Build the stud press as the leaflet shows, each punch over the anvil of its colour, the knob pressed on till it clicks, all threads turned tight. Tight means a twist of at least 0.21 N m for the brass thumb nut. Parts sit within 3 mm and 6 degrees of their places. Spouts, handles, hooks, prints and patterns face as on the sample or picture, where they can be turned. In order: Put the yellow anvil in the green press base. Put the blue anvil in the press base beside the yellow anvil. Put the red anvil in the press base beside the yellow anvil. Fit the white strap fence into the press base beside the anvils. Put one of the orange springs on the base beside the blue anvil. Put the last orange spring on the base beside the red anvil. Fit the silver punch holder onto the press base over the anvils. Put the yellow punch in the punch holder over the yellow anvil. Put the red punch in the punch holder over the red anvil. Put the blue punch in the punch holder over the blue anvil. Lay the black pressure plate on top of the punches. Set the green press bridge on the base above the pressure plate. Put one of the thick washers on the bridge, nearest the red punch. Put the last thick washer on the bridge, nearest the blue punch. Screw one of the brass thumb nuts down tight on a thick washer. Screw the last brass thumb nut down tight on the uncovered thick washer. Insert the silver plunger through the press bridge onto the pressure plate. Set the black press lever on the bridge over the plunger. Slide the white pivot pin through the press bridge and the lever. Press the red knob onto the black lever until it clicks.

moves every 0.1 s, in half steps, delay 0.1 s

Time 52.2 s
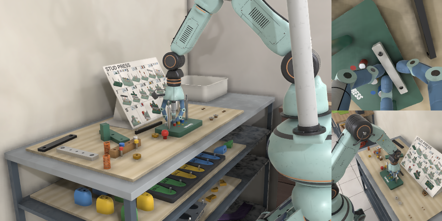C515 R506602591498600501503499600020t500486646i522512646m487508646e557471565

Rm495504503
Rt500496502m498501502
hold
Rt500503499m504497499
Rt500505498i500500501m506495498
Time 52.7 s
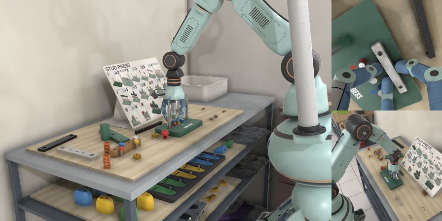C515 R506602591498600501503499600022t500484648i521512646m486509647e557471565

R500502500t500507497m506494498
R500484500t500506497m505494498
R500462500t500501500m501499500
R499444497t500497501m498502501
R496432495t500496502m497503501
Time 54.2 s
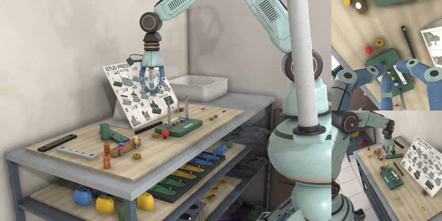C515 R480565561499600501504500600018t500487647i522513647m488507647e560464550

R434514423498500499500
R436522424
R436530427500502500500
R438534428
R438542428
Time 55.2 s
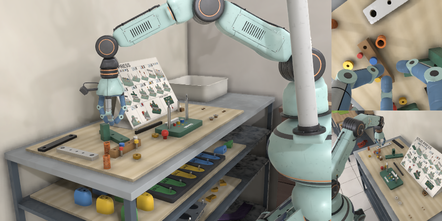C515 R449587525501600501505499600019t500487647i522513647m488507647e531495533

R477560475
R489544490
R496522498
hold
hold
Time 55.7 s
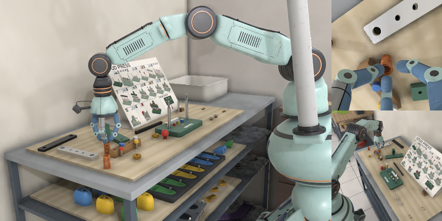C515 R446597522501600501505499600019t500487647i522513647m488507647e527503531

Rt500494499m496503500
hold
Rt500493499m496503499
R500500500500502500500t500493500m495502499
Rt500494501m495503500
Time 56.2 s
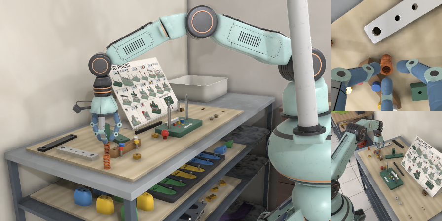C515 R446597522500600501506499600027t500479646i522513647m484509646e527503531

Rm494503501
Rm496502501
hold
hold
R500508500
R502518501
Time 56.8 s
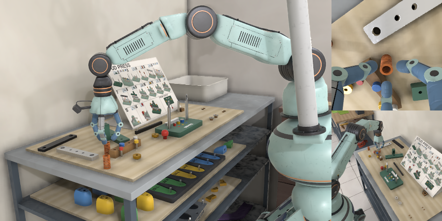C515 R446597522500600501506499600034t500475647i522513647m479512647e527503531

R502522501500502500500
R500518500
R500512500
hold
hold
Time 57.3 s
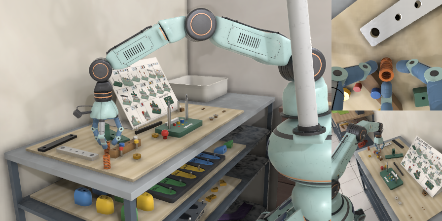C515 R446601522501600501507499600034t500475647i522513647m479512647e526505531

hold
Rt500505500i496498500m505497500
hold
Rt500505500i496497500m505497500
Rt500505500i496497500m505497500
Rt500505500i496497500m505497500
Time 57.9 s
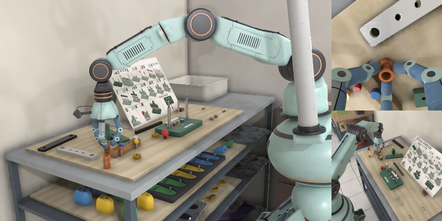C515 R446601522500600501507499600021t500482647i517509647m485509647e526505531

Rt500505500i495498500m505497500
Rt500501500i499500500m502499499
R500500500t500507497i492496496m509495495
Rt500512493i484491490m517490489
Rt500517491i479488487m521488486
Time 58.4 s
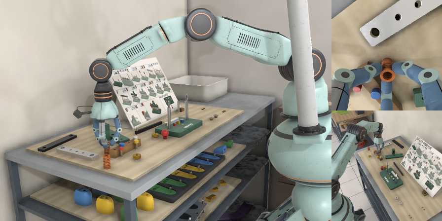C515 R446601522500600501507499600016t500484646i515508646m486508647e526505531

hold
Rt500513494i484490491m518490490
Rt500510495i487492493m515492492
hold
hold
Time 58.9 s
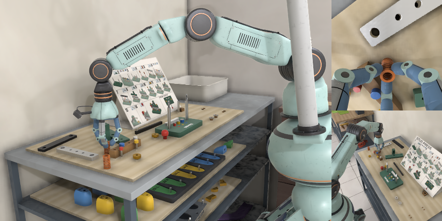C515 R446601522500600501507499600016t500484646i515508646m487508647e526505531

R500490500
R502482501
R502480501
R500482500
R500488500
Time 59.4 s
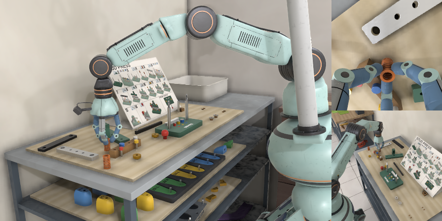C515 R446597522500600501507499600016t500484646i515508646m487508647e527503531

R500494500
hold
hold
R509484509
R519464521
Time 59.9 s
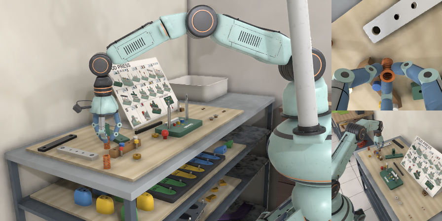C515 R448594523500600501507499600016t500484646i515508646m487508647e528501532

R534450538500494500500
R550446552500488500500i486493493m514491492
R557446563500486500500t500511494i485493492m515491491
R560450567499484497500t500513493i483492490m517490489
R562454568499482497500t500515493i481490489m520489488
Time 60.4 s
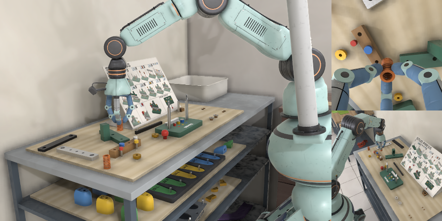C515 R460582537500600500497500600016t500485646i515509646m486507646e540482540

R564456569499480497500t500515492i481489488m521488487
R564458569501480498500
R563460570501478498500
R565462571499478497500
R566464572499478497500
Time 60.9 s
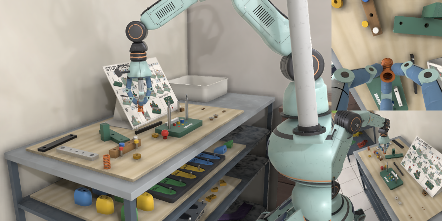C515 R478570556501600499477501597016t500485646i514508646m486507646e555467548

R565468571501478498500
R565470571500478500500
R566470572500478500500
R568472573501480498500
R568478573501480498500
